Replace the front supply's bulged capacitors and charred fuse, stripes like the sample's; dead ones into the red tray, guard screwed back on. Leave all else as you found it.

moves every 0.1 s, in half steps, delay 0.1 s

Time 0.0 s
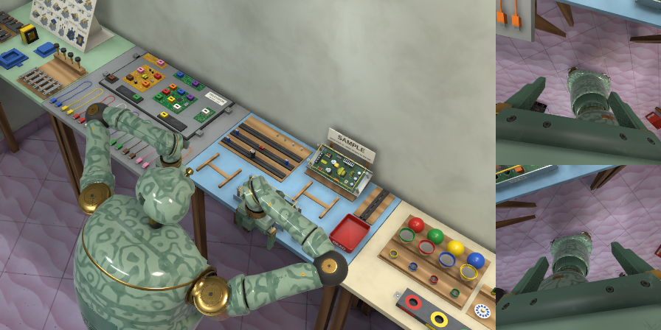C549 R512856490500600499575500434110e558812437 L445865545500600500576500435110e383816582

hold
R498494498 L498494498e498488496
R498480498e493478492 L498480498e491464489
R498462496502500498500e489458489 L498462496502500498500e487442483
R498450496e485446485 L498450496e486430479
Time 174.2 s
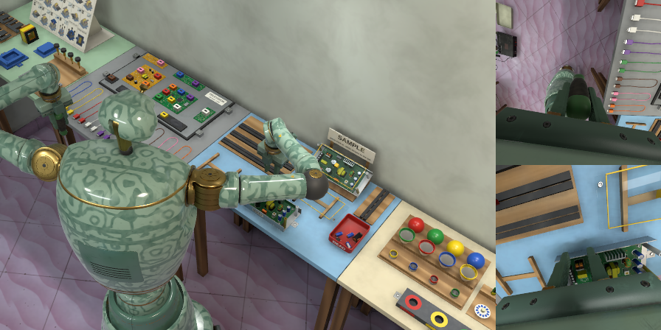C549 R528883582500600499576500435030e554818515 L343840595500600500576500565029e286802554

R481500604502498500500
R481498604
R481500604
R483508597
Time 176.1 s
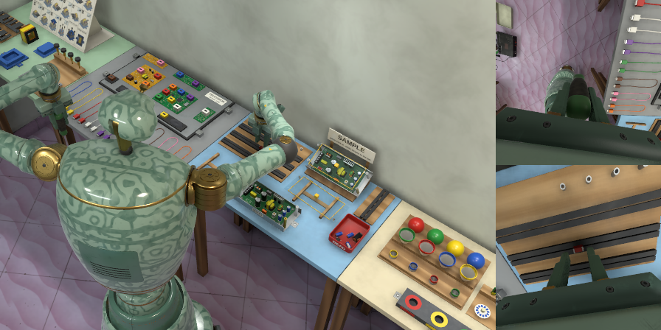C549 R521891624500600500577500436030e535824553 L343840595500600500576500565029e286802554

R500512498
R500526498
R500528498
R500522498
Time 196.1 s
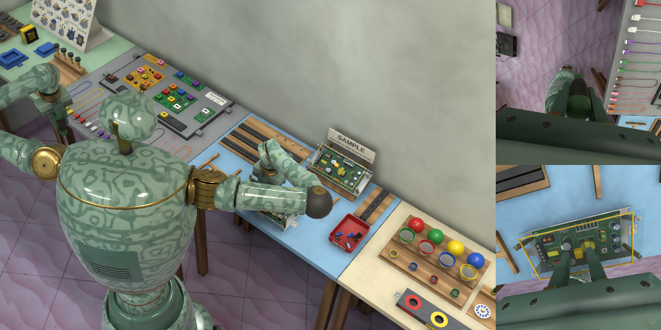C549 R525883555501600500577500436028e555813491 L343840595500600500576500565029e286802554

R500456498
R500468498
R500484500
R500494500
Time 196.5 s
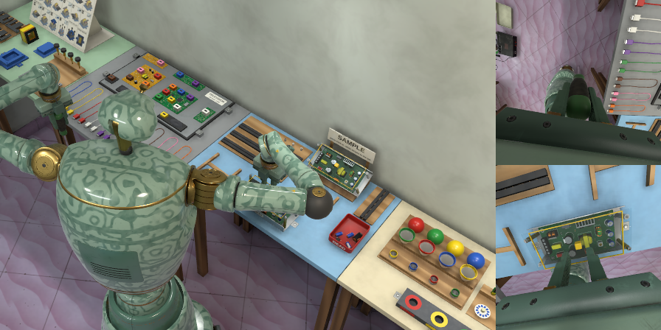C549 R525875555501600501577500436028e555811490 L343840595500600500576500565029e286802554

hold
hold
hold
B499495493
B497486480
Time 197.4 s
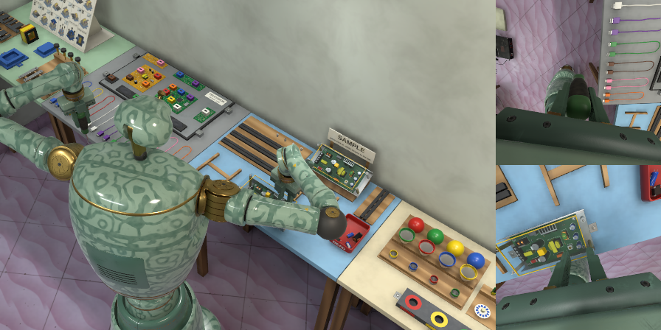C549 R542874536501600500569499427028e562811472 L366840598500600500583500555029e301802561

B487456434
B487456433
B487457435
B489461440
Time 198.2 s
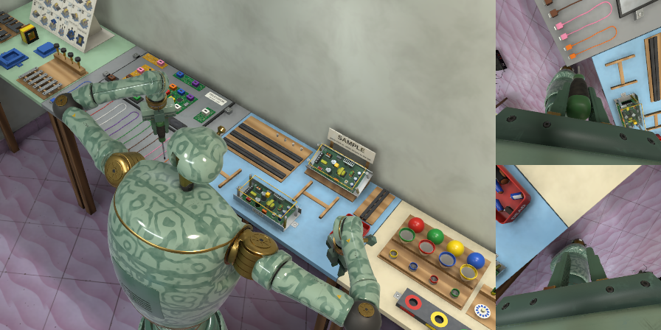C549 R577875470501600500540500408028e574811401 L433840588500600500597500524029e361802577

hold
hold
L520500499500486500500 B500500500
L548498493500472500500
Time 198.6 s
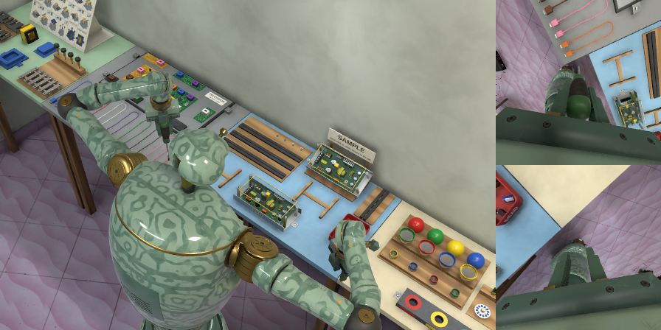C549 R577874468501600500538500408028e573811396 L435841588500600500597500524029e365802577

L574500493500466500500
L588504494500466500500
L598504493500466500500
L604502491500466498500
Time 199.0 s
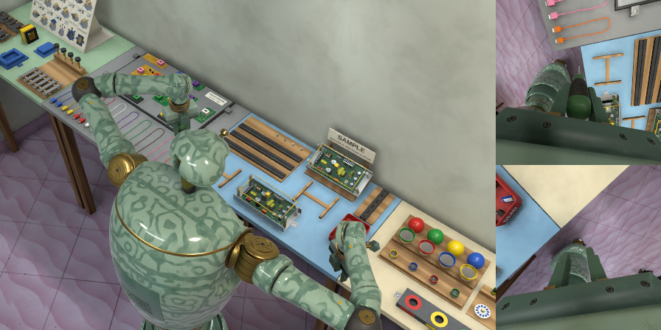C549 R578874468501600500538500408028e573811396 L449841586499600500590501544029e378790583

L606502491500466498500
L606504491500466498500
L606504491500466498500e608448500
L604502491500464498500e613430478
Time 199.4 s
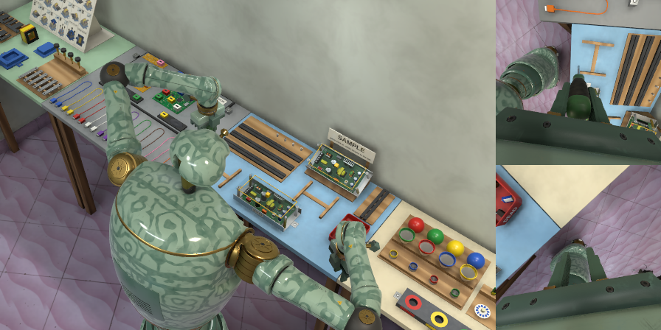C549 R578874468501600500538500408028e573811396 L475842584499600499573501568029e401779588

L604500493502464498500e617424460
L604500493502466498500e619434450
L602502493502466498500e616450444
L592504496502466498500e608464440
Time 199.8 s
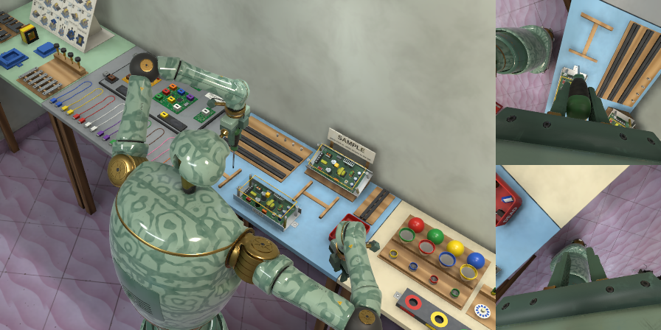C549 R578874468501600500538500408028e573811396 L498843582499600499553501585029e427764580

L566512497500466498500e584476446
L538520499502468498500e559484456
L516514503502480496500e530490474
hold
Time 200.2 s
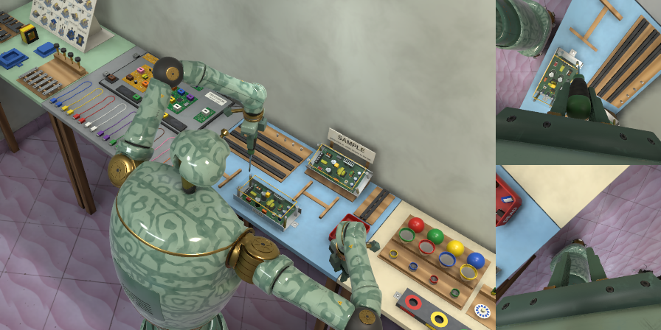C549 R578875468501600500538500408028e573811396 L510847581500600500532500595029e445759569

L498498500
hold
hold
hold
L498504494500500502500
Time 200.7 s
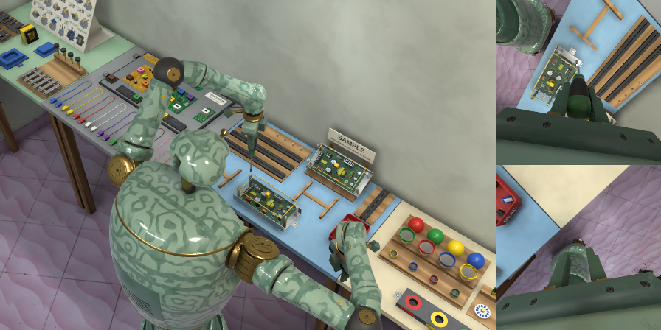C549 R578874468501600500538500408028e573811396 L510847581501600500531500595029e446758568

L497510488
hold
hold
hold
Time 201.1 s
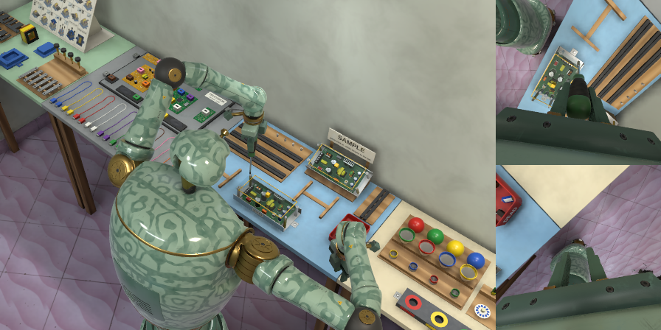C549 R578874468501600500538500408028e573811396 L510848580500600500531500595029e447758567

hold
hold
L502498498
hold
hold
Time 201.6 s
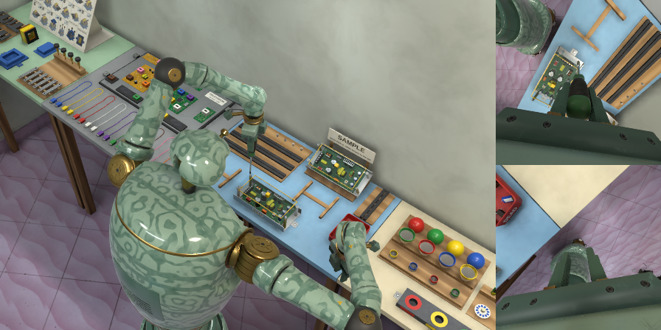C549 R578874468501600500538500408028e573811396 L510848580500600500531500595029e447758567

hold
L500500498
L502504498
L502508498
L500508498500498500500
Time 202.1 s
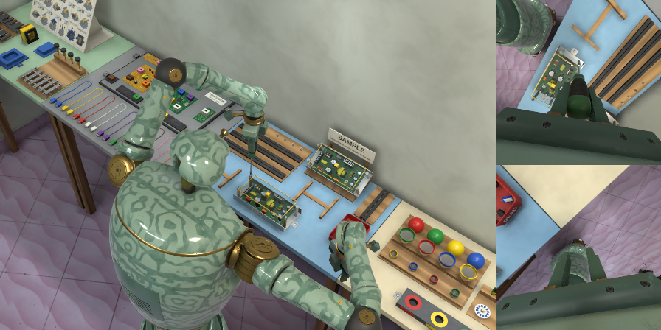C549 R578874468501600500538500408028e573811396 L511849579500600500531500595029e448758567

L498506498
hold
hold
hold
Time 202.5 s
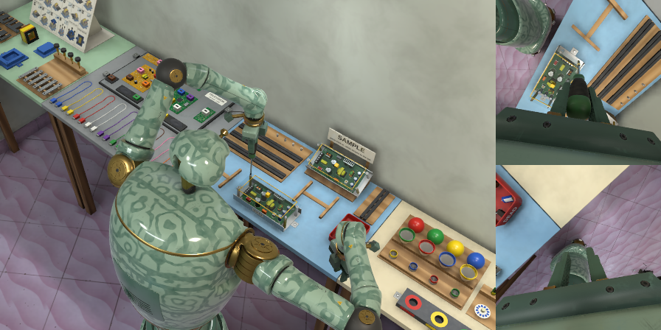C549 R578874468501600500538500408028e573811396 L511850579500600500530500595029e448759567

L498504494498552500500e479532544
L497504492498602500500e461564579
L496504496496616500500e463570575
L494502498496618500500e468572564
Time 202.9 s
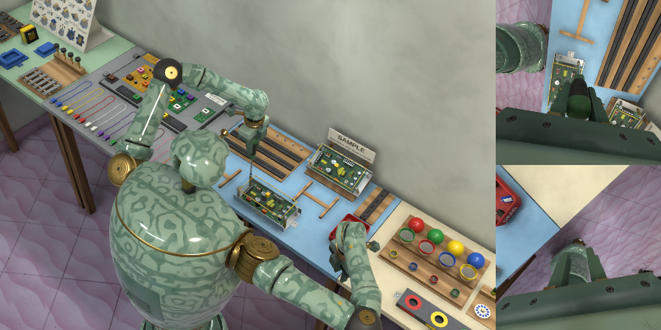C549 R578874468501600500538500408028e573811396 L511850578500600501571499570029e445764575

L494500496498618500500
L494500498498618498500
L494500498498616498500
L494500498498616500500
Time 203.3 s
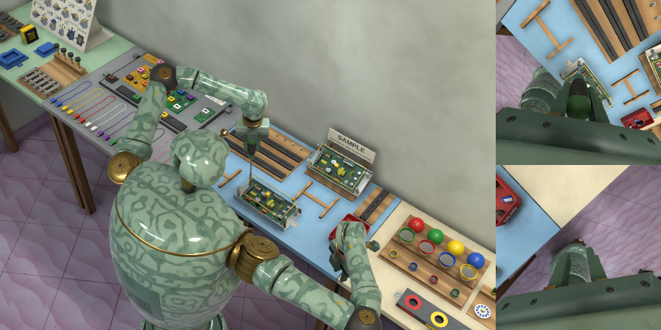C549 R578874468501600500538500408028e573811396 L510850579500600501600500499029e440777585

L496500500498616500500
L496500500498616500500
L496500502498616498500
L496500502498618498500
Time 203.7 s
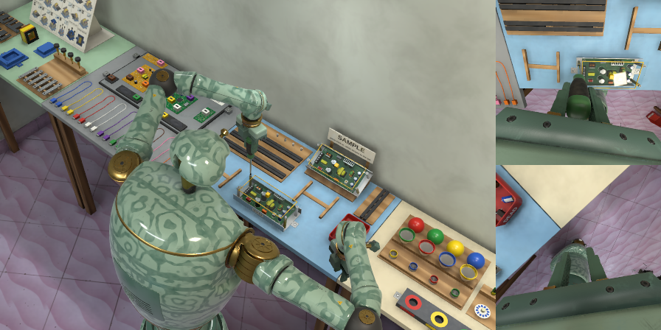C549 R578874468501600500538500408028e573811396 L508850579500600501553501415029e438787590

L498500502498618498500
L500500502498618500500
L502500502498618500500
L502500500498616500500
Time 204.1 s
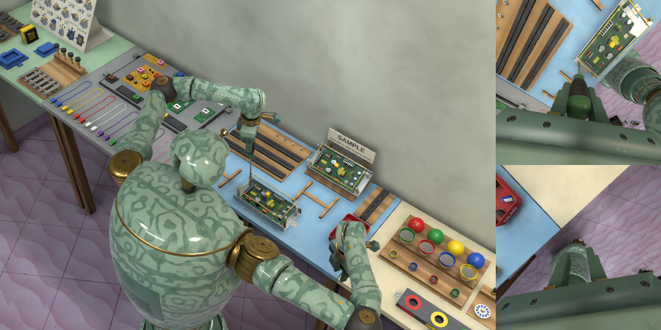C549 R578874468501600500538500408028e573811396 L508850581500600501466501406029e437796593

L502500500498618498500
L504500500498620498500
L504500498498616500500
L506500496500616500500
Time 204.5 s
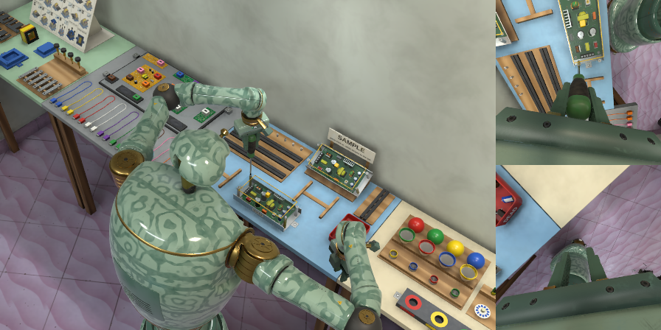C549 R578874468501600500538500408028e573811396 L509850582500600500409500458029e438805594

L504500496498616500500
L504500496498616500500
L504500494498618500500
L504500494498618500500
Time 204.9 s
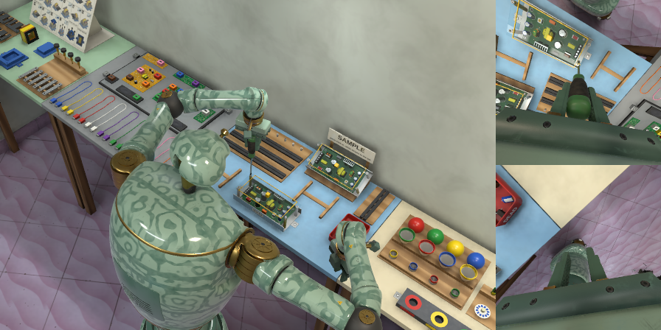C549 R578874468501600500538500408028e573811396 L510850581500600501416500554029e441812593

L501500492498618500500e508520495
L501500492498618498500e502504500
L499500492498618498500e500502500
L499498492498608500500e500502500
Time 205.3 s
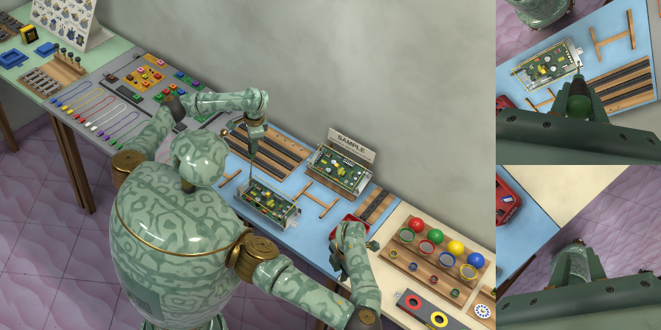C549 R577875468501600500538500408028e573811396 L511850580500600501489499599029e443817593

L500490494498568500500e500490500
L498482496498516500500e498478502
L498484500498452500500
L498492506500404500500
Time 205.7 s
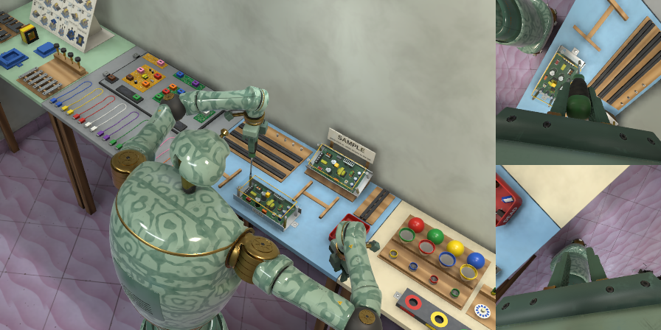C549 R578875468501600500538500408028e573811396 L511848579500600500523500597029e443815593

L498496506500388500500
L498496504500384500500
L496498504500382500500e490466501
L494498504498382500500
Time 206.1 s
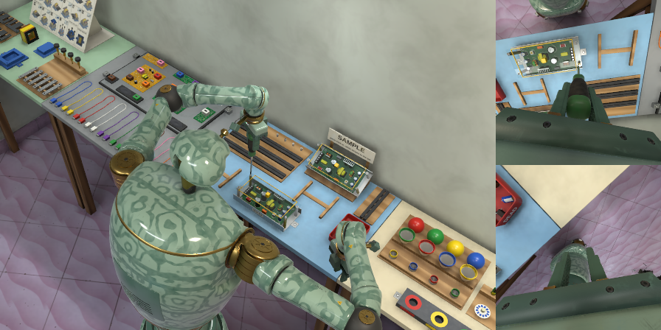C549 R578874468501600500538500408028e573811396 L511848581500600500441500581029e441806593

L494498502498384502500
L494498502500384502500
L494498500500384500500
L494498498500384500500
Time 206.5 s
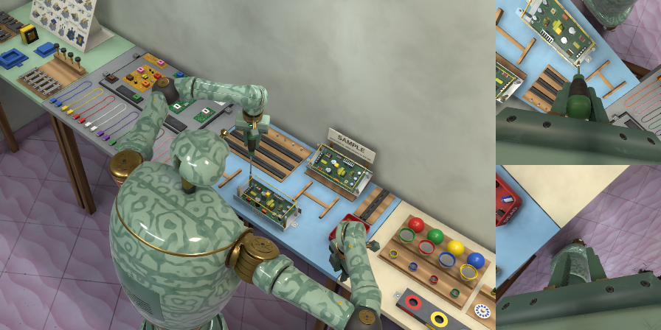C549 R578874468501600500538500408028e573811396 L509848581500600500400500505029e438798593

L494498496498382502500
L494498496498384502500
L496498496498382500500
L496498494500382500500
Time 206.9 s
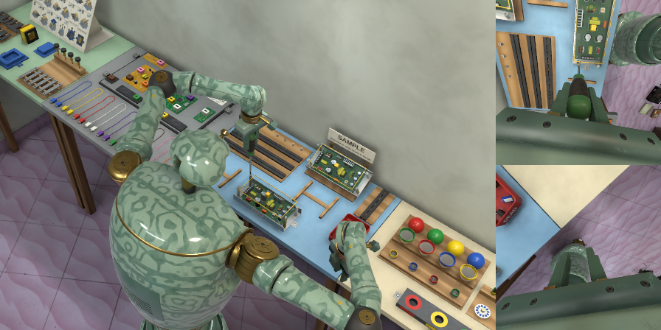C549 R578874468501600500538500408028e573811396 L508848581500600500433500425029e437789591

L495498492500382502500
L497498492498384502500
L502498494498384500500
L502498496500382500500
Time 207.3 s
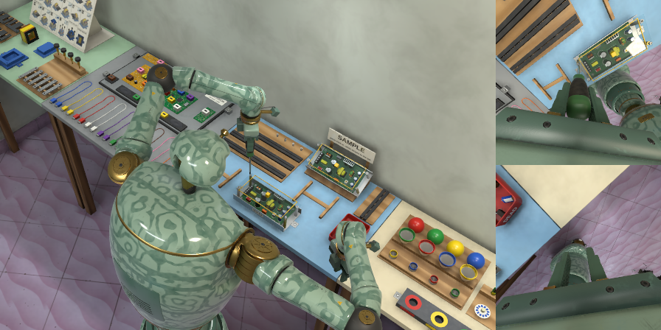C549 R578874468501600500538500408028e573811396 L508848579500600499518499402029e437780588

L502498496500384500500e507472483
L504498494500382500500e505488492
L504500496498382500500e506496496
L504500498498384500500e504502500
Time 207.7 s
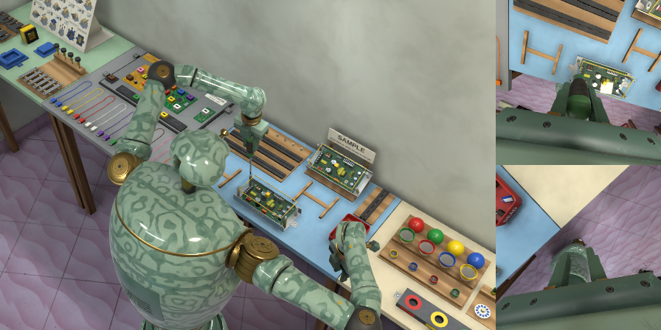C549 R578875468501600500538500408028e573811396 L509848578500600500588500452029e438774584

L504498500500384500500e508502499
L504498500500384500500
L504500502498382500500
L504500502498382500500
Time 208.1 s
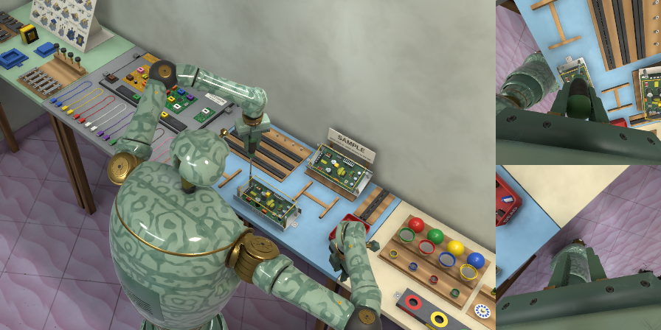C549 R578874468501600500538500408028e573811396 L510848578500600500592500538029e440772583

L504500502500386502500e523454456
L502502504500394502500e544430419
L500500506502432498500e537440425
L500498504502476498500
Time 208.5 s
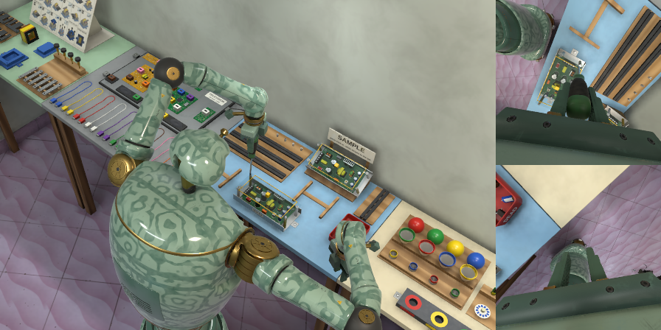C549 R578874468501600500538500408028e573811396 L511849579500600499535501593029e446761571

L498500500500496500500
L498500502
hold
hold
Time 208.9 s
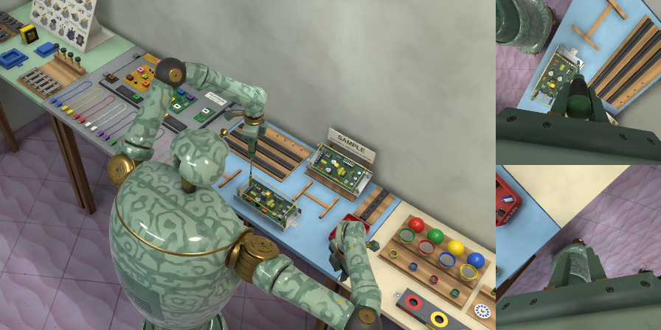C549 R578874468501600500538500408028e573811396 L511849580501600500531500595029e448758567

hold
hold
L500504498
L500508498
hold
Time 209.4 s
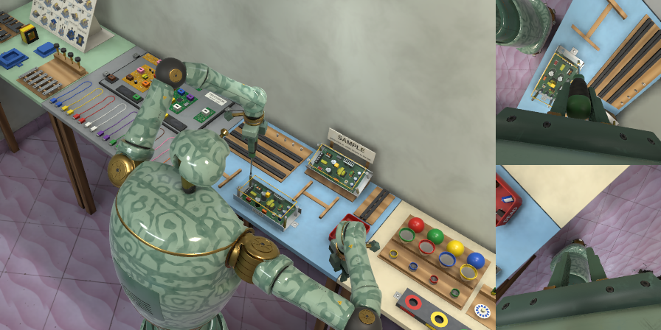C549 R578874468501600500538500408028e573811396 L511849579501600500531500595029e448758567

L500502498500498500500
hold
hold
L498500494498552500500e475534548
